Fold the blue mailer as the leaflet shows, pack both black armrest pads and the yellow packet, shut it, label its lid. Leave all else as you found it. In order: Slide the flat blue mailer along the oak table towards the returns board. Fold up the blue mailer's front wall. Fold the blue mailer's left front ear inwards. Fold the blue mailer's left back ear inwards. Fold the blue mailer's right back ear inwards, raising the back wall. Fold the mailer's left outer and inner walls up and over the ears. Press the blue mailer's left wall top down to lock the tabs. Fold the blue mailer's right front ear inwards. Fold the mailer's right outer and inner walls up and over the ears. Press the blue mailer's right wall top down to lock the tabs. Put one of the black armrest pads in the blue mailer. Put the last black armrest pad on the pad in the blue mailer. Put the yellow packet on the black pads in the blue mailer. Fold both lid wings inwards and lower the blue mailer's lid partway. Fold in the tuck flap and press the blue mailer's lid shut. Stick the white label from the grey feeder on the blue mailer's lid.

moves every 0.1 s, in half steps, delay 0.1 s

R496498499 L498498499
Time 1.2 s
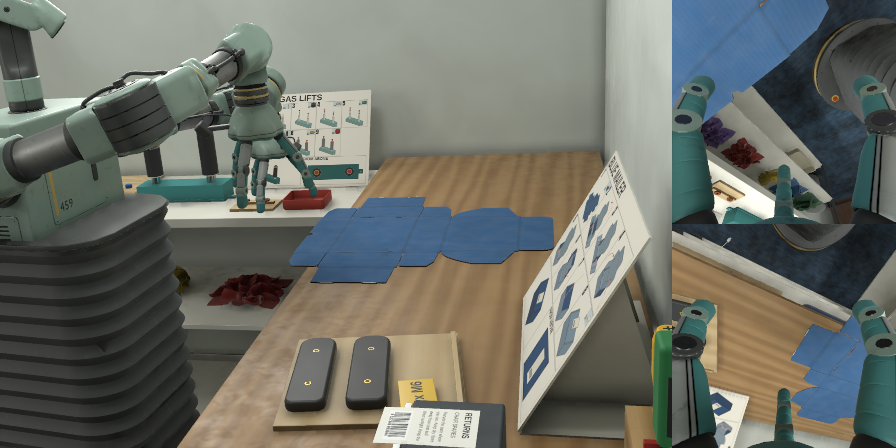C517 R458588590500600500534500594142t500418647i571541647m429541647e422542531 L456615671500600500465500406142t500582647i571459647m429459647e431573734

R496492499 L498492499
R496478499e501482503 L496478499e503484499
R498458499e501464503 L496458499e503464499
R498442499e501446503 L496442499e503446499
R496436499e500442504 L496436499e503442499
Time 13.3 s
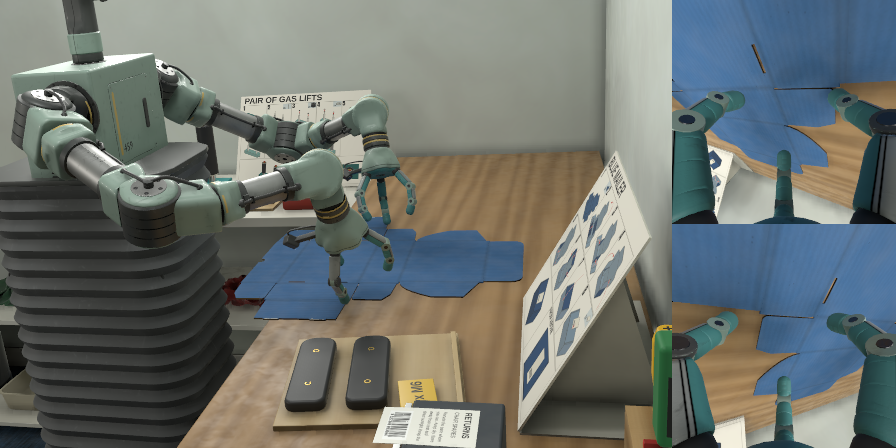C517 R497630592519591536542459581099t500440647i549528647m451528647e421578541 L516629674507588453498547588086t500558647i542476647m458476647e459599744

R514484604477458501500t500503500 L421470528486504502500i490506500m510506500
R521498625470450501500 L401486538482504503500i489506500m511506500
R521508636467446503500 L389496541480504504500i489506500m511506500
R522510638467446505500 L385498540480504504500t500495500i496502499m504502499
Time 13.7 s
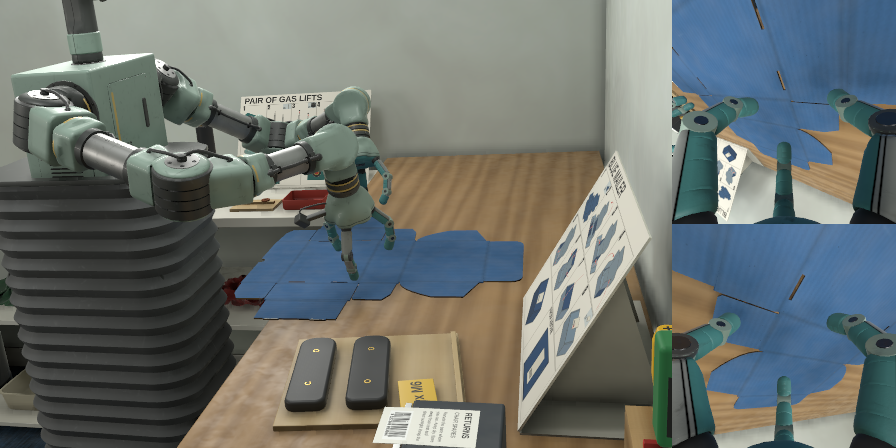C517 R500629611509596526518473595098t500443647i549528647m451528647e436572556 L501625680505583445499555583068t500557647i530483647m470483647e449603756

R522510638467444503500 L382498539480506504500t500482498i486508494m514508494
R521510636468444502500 L381498538480506504500t500493500i496502500m504502500e401536560
R519514632470446501500 L382500535478506505500t500490500
R516524619473452502500 L384504528478506505500t500489501
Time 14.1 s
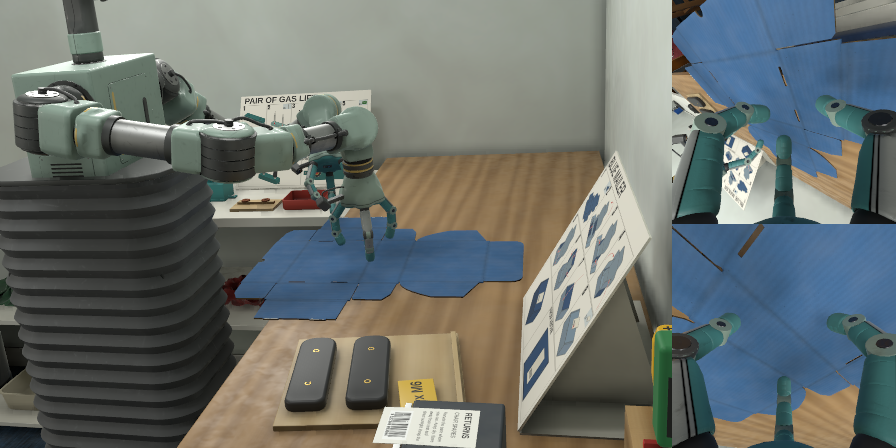C517 R503631631502599511490490599098t500443647i549528647m451528647e446567576 L484625686503577436500564577049t500546646i522487645m478487645e437608765

R510542582481466501500 L387510509477506503500t500488500
R504556542489482500500 L391516488477506503500t500488500
R499558509 L394522463477506501500t500492498i489507496m511507496
R497546499 L398528446477506501500t500483493i477513488m523513488
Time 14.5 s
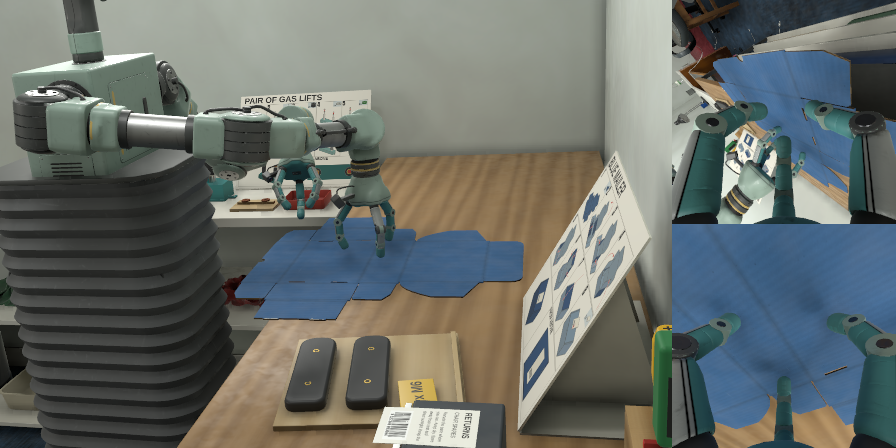C517 R505639645500600500471500596098t500443647i549528647m451528647e451567600 L465627687499568426501574568042t500531647i524486647m476486647e418614771

R498526496 L400532439475504502500t500498499i499501499m501501499
L408532443475504502500t500502503i510494504m490494504
L436524459t500506504
Ri499499501 L468510479492502501500
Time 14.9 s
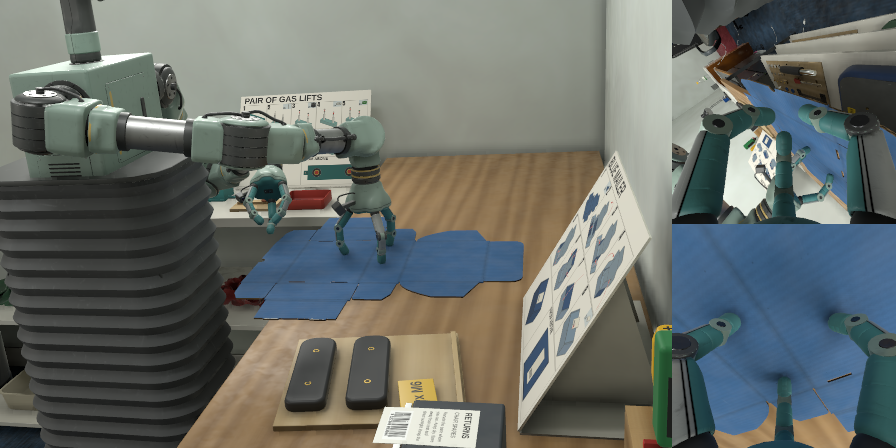C517 R506641645500600501471499596098t500443646i550529646m451529646e451570602 L446632676497555417502583555035t500528647i521487646m479488646e397625766

Rm499499501 L493502492
hold
hold
hold
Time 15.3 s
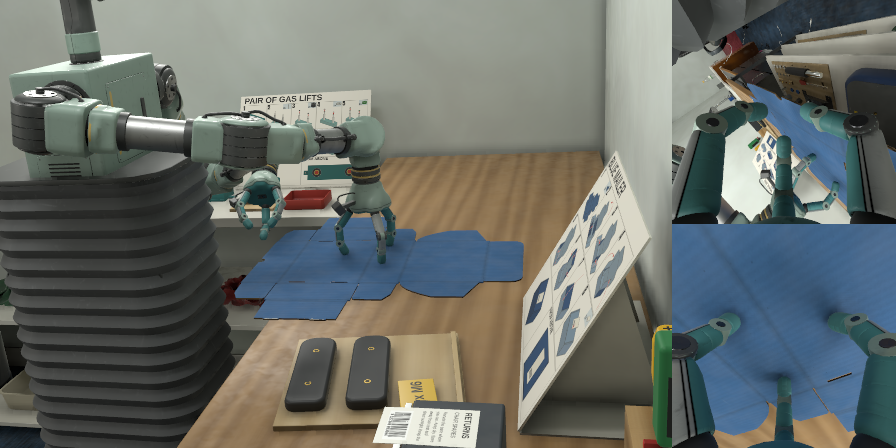C517 R506641645500600501471499596098t500443646i550528646m451529646e451570602 L445633675496554416502584554039t500528647i524486647m476486647e396625765

hold
Ri498499502 L500500500
Rt500501500 L502500499
hold
Rt500501501
Rm498499502
Ri497499502
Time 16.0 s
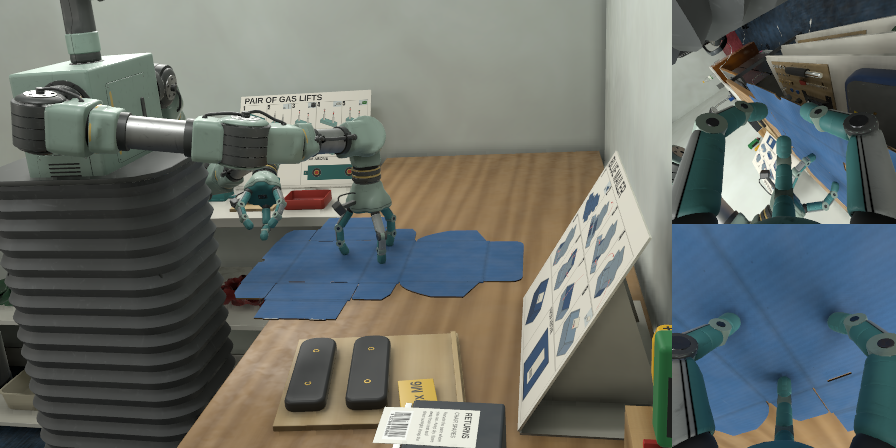C517 R506641645500600501471499596098t500443647i550528646m451529646e451569602 L446633676496554416502584554039t500528647i524486647m476486647e396625766

Rt500502500
Le504494509
Ri497500501 Le515474531
Rm497499500 Le526452552
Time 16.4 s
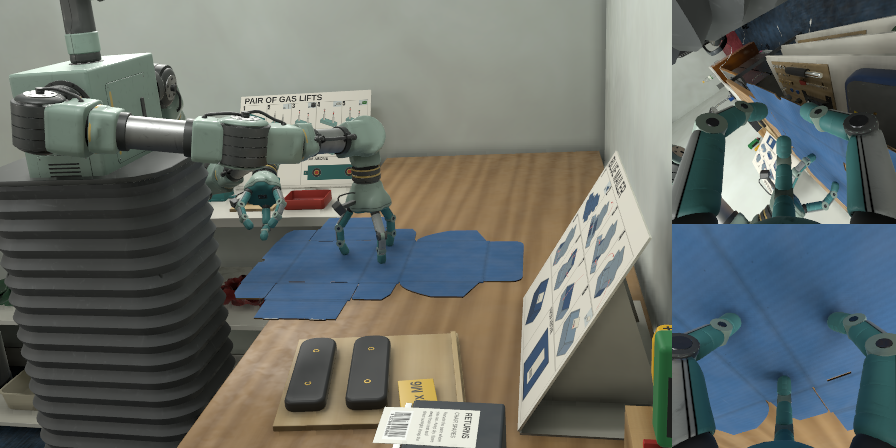C517 R506640645500600501471499596098t500443647i550528647m452528647e451570602 L446633675496554416502584554040t500528647i524486647m476486647e397624767

Le536436563
Le541430563
Rt500501500m497499500 Le544428560
Le545426553
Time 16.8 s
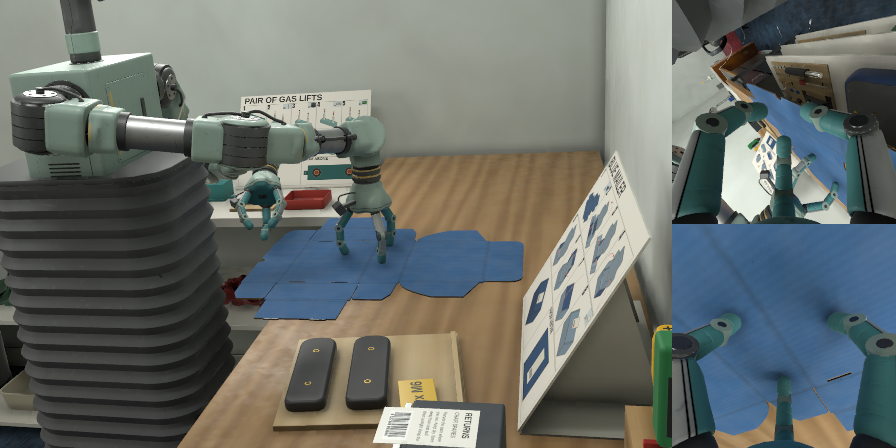C517 R506640645500600501471499596098t500443647i550529647m451529647e451569602 L446633676496555416502584555040t500528647i524486647m476486647e404613778

Le547426546
Rm496499501 Le548426539
Ri496499501 Le548428532
Le547432526
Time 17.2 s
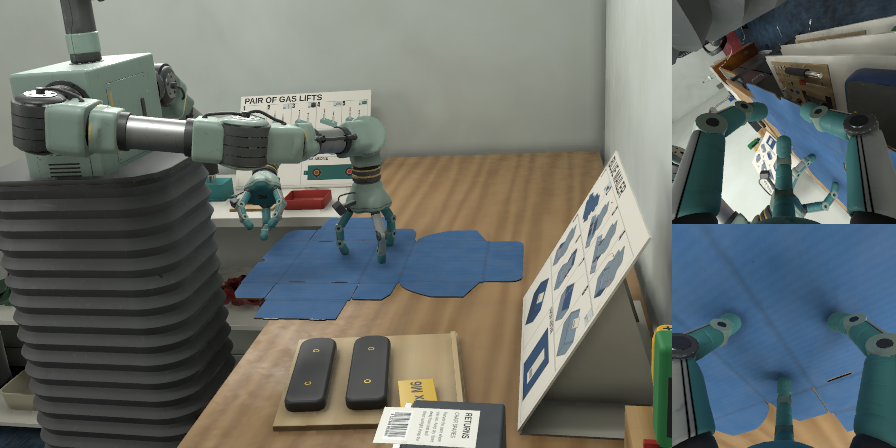C517 R506641645500600501471499596098t500443647i550529647m451528646e451569602 L446633675496555416502584555040t500528647i524486647m476486647e412600785

Le545438521
hold
hold
hold
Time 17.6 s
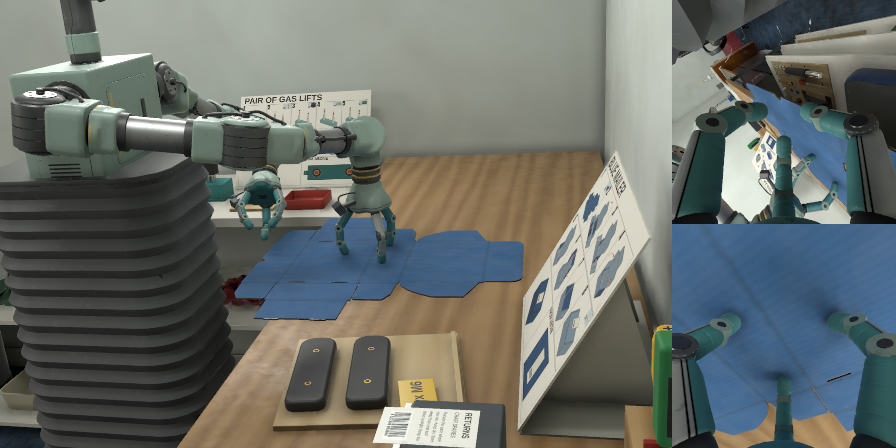C517 R506641645500600501471499596098t500443647i550529647m451528647e451570602 L446633676497555416502584555040t500528647i524486647m476486647e418593787

hold
L501526493
L507550486
L522552480
Rm495500500 L538530478e521532472
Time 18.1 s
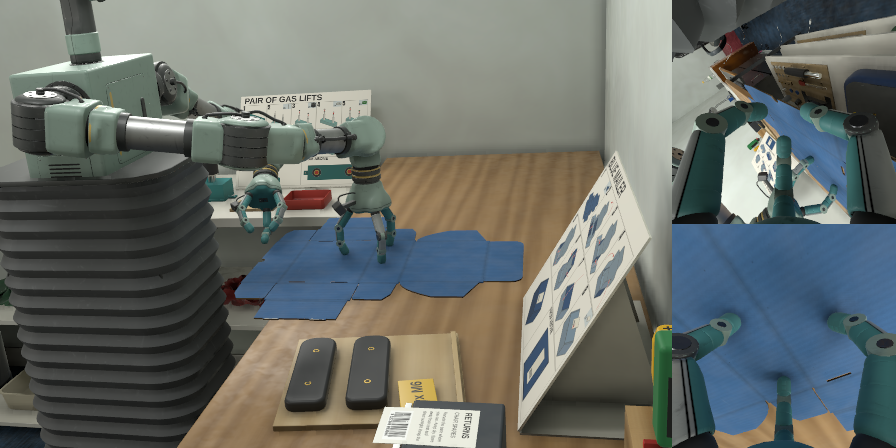C517 R506641645500600501471499596098t500443647i550529647m451528647e451570602 L446638674496554416502584554040t500528647i524486647m476486647e417597785

L543496483
Ri496499500 L536470488
L527448491
L522434491504500498500
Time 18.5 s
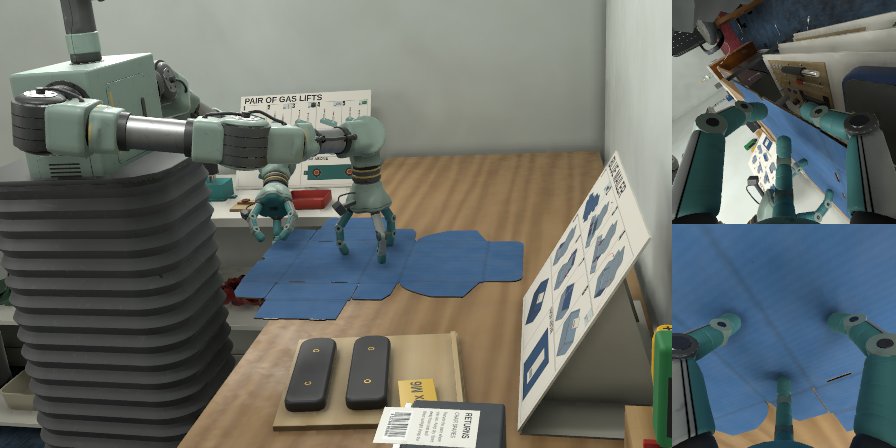C517 R506641645500600501471499596098t500443646i550529647m451528646e451569602 L452639672496554416502584554040t500528647i524486647m476486647e421599782

Ri495499501 L528430489508500499500
L536432483510500498500t500497499
Rm496500501 L549440476513500499500
Ri496499502 L555450471514500498500t500496499
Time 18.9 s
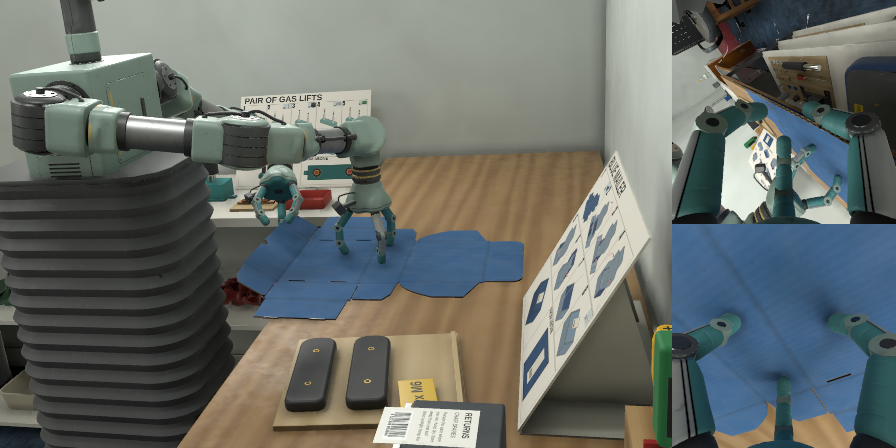C517 R506641645499600501471499596098t500443646i549529645m451528646e451569602 L456629671496557418502582557041t500531647i524486647m476486647e427596781

L563462468516500498500t500495499
L566474467516500498500t500494499
Ri496499503 L569490468516500498500
Rt500501501 L570502471514500498500t500493499
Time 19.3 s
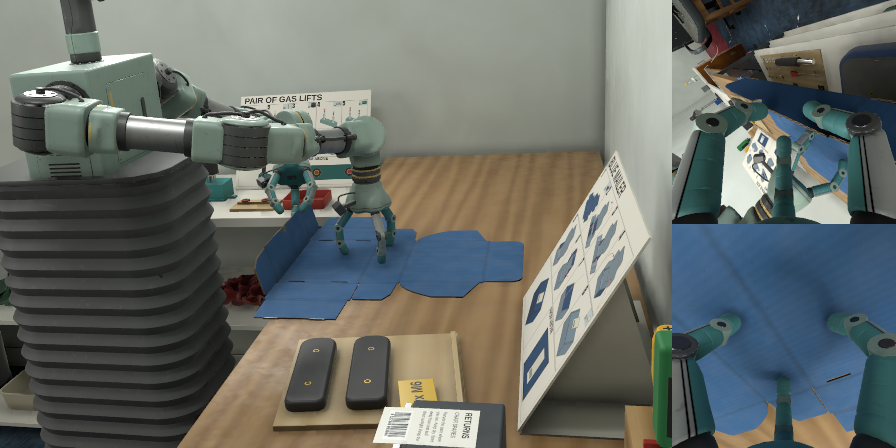C517 R506641645500600501471499596098t500443646i549529646m451528646e451570602 L466622666497564423502577564042t500531647i524486647m476486647e438596773

Rm496501501 L569518474514500497500
L566530477512500497500t500496499
Rt500501500i496498501 L558542483t500498499
L547546487506500498500t500500499
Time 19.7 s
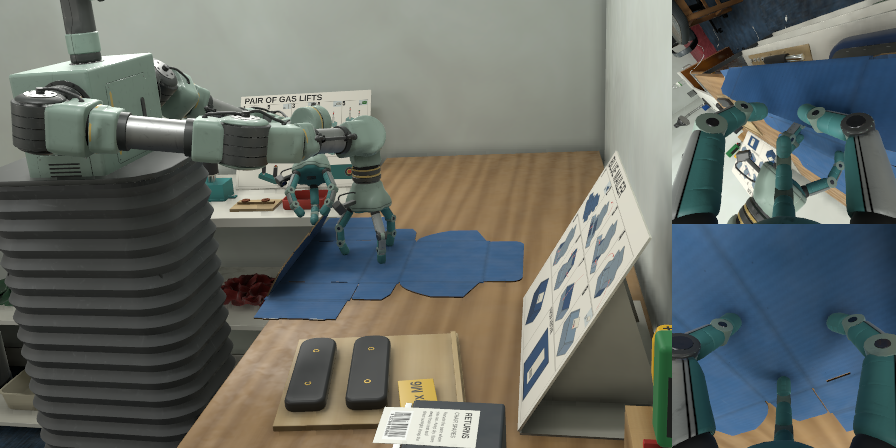C517 R506640645499600501471499596097t500444647i549529647m451528647e451569602 L478625662497571429502571571037t500524646i524486647m476486647e448597763

L531536492t500502500
L521522494t500507503
Ri499500501 L507504497t500511505
Rm500502500 L496488500t500514506
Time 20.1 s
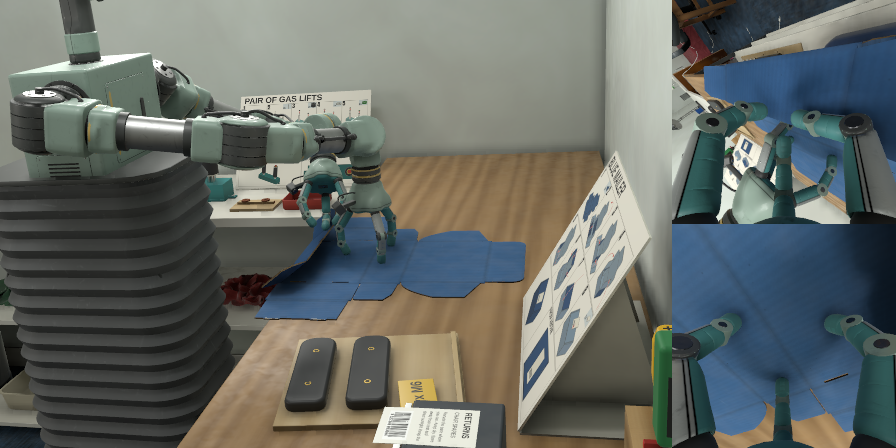C517 R506640645500600501471499596097t500444647i547527647m448527647e451570602 L482630661496572431502569572032t500516641i524486647m476486647e449598761

Rt500500499i500500501 L481476506497500499500t500517507
Ri500501501m501502500 L465468514495500498500t500517506
Rt500499500i501500501 L449470527489500500500t500516505
Ri500500501m501501501 L443474536485500500500t500511502
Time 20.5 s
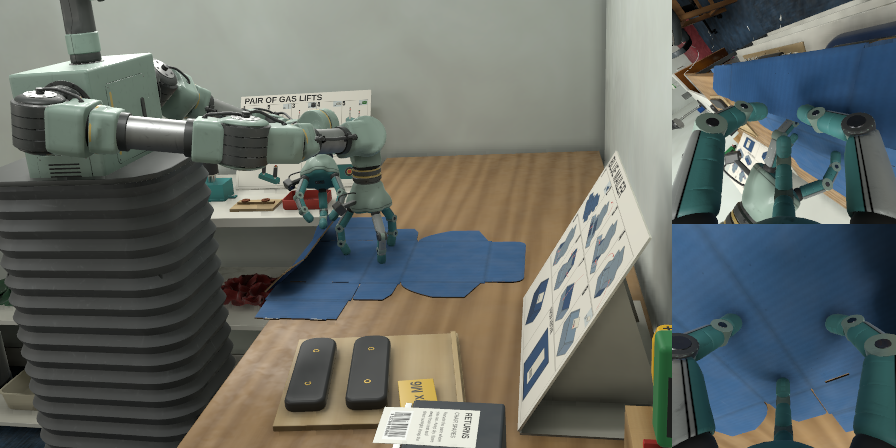C517 R506641644499600501471499596097t500444646i548528647m449529646e451569602 L478625662497571429503571571041t500530648i524486647m476486647e446596766

R493522499i500500501m501501501 L443484545481500501500t500506501
Rm502501501 L452494552480498504500t500502500
Rt500499501i501501501 L468502560483496507500t500499500
L484506567487494510500t500497499
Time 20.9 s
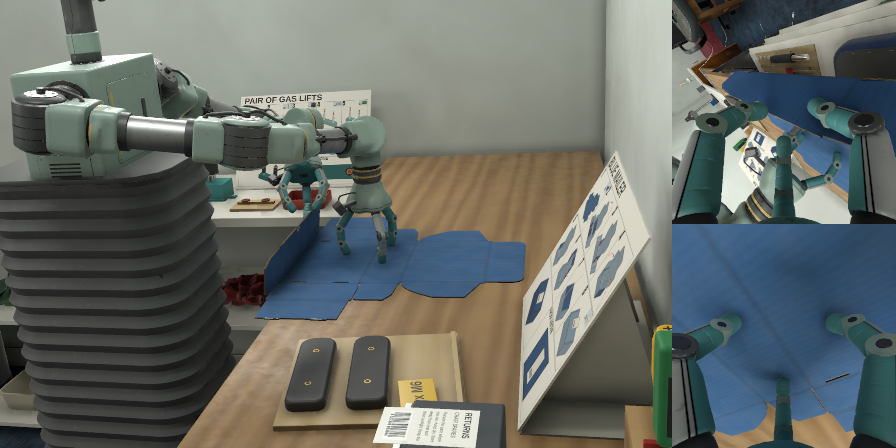C517 R506641645500600501472499596097t500444646i548528646m449528646e451569602 L470623670497563422501578563045t500537649i524486647m476486647e435595777

Rt500499500m503502501 L501506571493494509500t500494499
L513502568495496509500t500493498
L525498557497502503500
Rt500499500i501502501 L536496541499506498500t500497499
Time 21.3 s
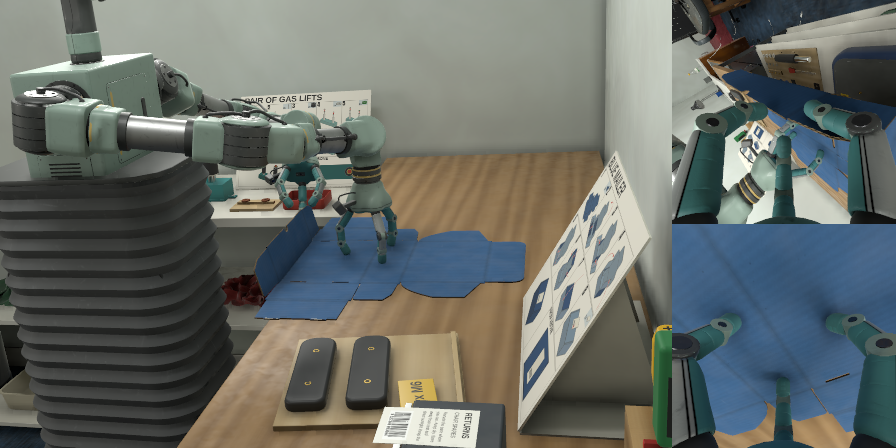C517 R506641645500600501472499596098t500443647i548528646m449528647e451569602 L470623682497559419495581559041t500530647i524486647m476486647e428589784

Rm504502501 L547496515501510491500t500498500
Ri502502501 L556494488500514489500t500498500
Rm504502500 L551492462501518491500
L540490445504522494500
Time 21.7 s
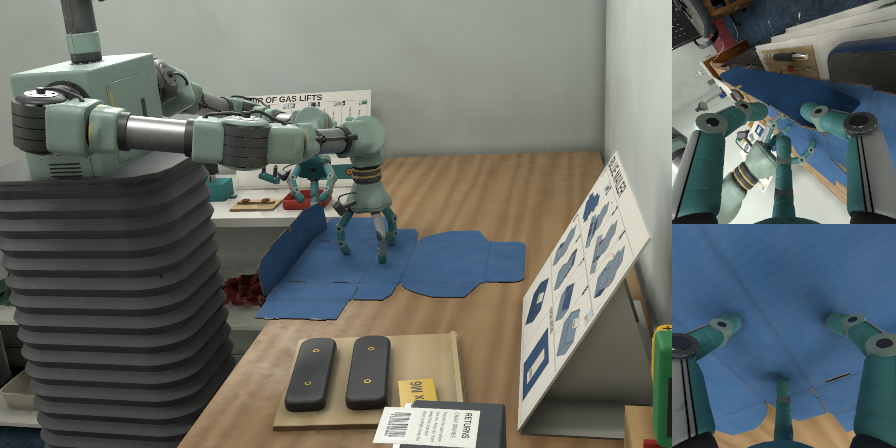C517 R506641645500600501472499596098t500443647i549528646m449528647e451569602 L478623684494559419502581559040t500528647i524486647m476486647e433591780

Rm505502500 L519486436509528494500t500498499
L501484435514536492500
Ri502503501m505502501 L484486446514540486500
L476490456511540478500t500498499
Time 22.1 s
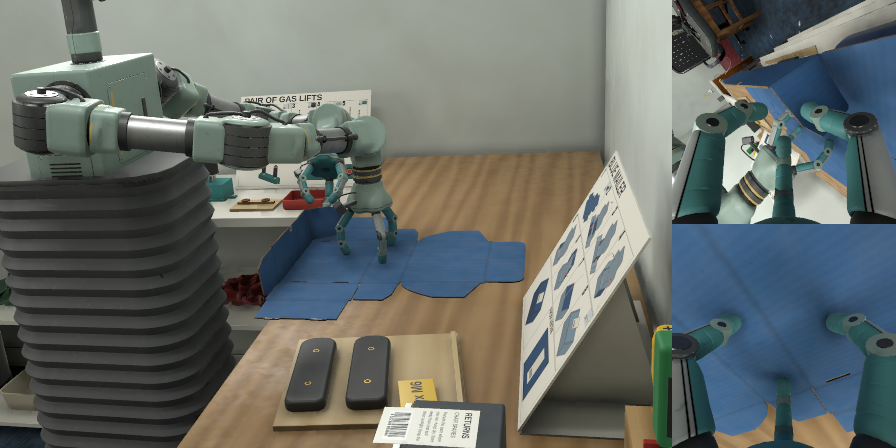C517 R506641645500600501472499596098t500443647i549528646m450529646e451569602 L481621674482563424516578561040t500528647i524486647m476486647e446592769

L469494465508538473500
Rt500498500 L466494469506538472500
Rm506501501 L465496471504540472500
Ri502503501 L461500473503542475500
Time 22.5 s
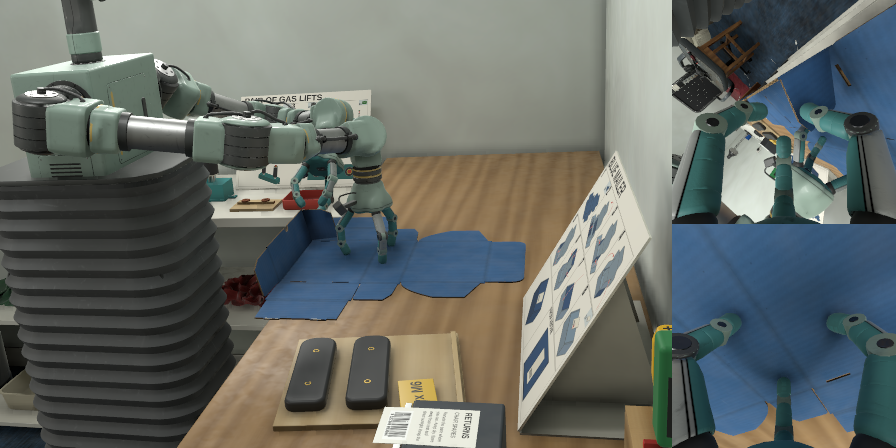C517 R506641645500600501472499596098t500443647i549528646m450529646e451569602 L476621669476570433541570558039t500527646i524486647m476486647e451590765

L456504472500542478500
L451506475498544479500
L445512477496544480500
Rm506501501 L443516482494542481500
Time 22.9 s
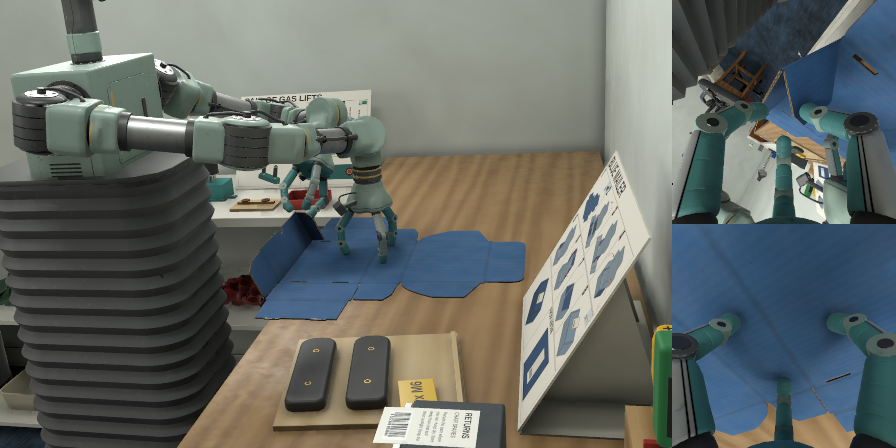C517 R506641645500600501472499596098t500443647i549528646m450529646e451569602 L468622665469574440564563544039t500527646i524486647m476486647e454590761

L457514490495528487500t500500501
Ri502503501 L474508495
Rm507501501
hold
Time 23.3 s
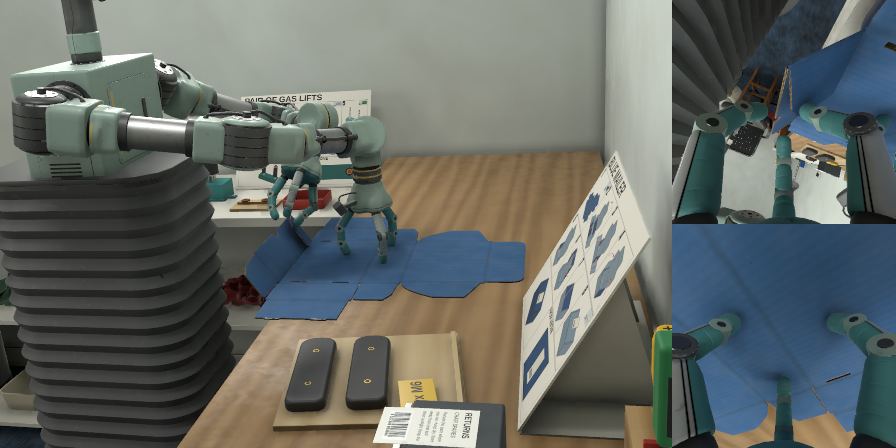C517 R506641645500600501472499596098t500443647i549528646m450529646e451569602 L462624663466574443574559532039t500527647i524486647m476486647e454591760

L499498498t500501500
L499492498501498502500t500504500i503499500m497499500
Rt500499500 L501466502502490506500t500514500i510494500m490494500
Ri502503502 L507436508505478511500t500525499i517490500m483490500
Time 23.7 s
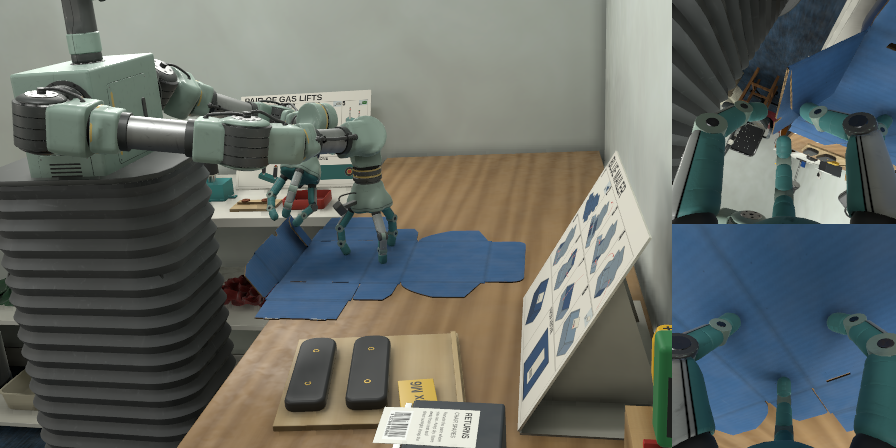C517 R506641645500600501472499596098t500443647i549528646m450529647e451569602 L461623663466574443574559532043t500530647i525485647m475485647e454591760

L525420520506464515500t500533497i522488500m478487500
R491518499m507500501 L546422533506454519500t500529496i517491499
R491496499 L571434547503446523500t500510499
R486474497 L589446554501442523500t500496501
